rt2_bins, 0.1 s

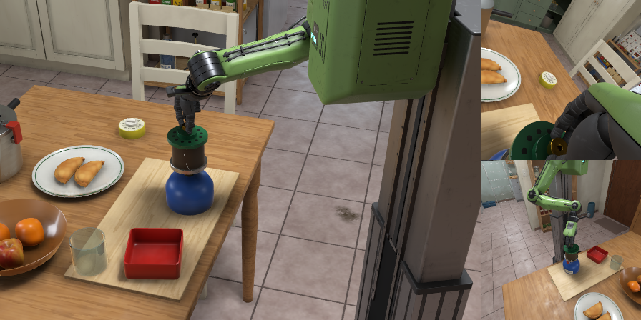R 311 -434 248, 0 -2 -100, 22 -98 2, 18, tips 16 30 124, 24 63 125, 6 63 125, -10 40 62. Base. Camera 412 947 1086, -14 -82 -56, -99 16 1

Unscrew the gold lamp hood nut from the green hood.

0 128 128 128 128 124 162 246 128 128 128 128 128 128 128 128 128 128 128 127 128 128 128
